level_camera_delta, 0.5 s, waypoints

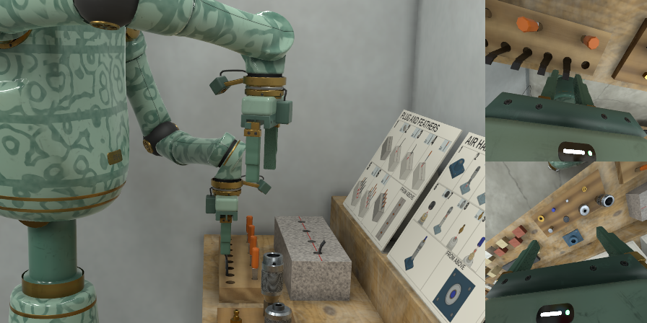R 37 204 1094, 0 100 0, 26 0 96, 110. L -26 445 1433, 0 100 0, 4 0 -100, 30. Base. Camera 548, 0 17 98, 100 -3 0

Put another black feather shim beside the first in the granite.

R500500500 L500515500500500500500 B500500500
